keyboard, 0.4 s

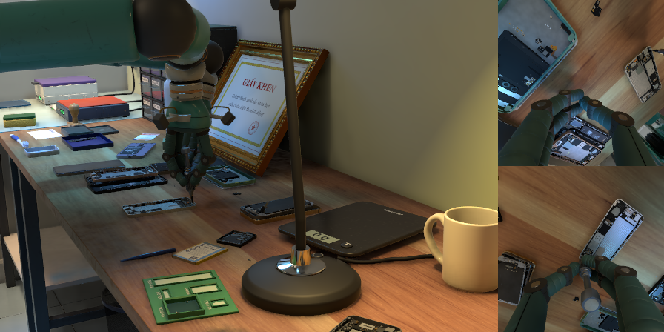R -115 330 1223, 1 100 0, -84 1 54, 3, tips 0 -9 145, 12 9 146, -12 13 145. L -137 353 1381, -20 95 -23, -34 -29 -90, 0, tips 0 6 145, 12 -4 146, -12 -3 146. Base. Camera 391, -1 25 97, 100 2 0

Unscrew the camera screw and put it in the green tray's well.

R> x3
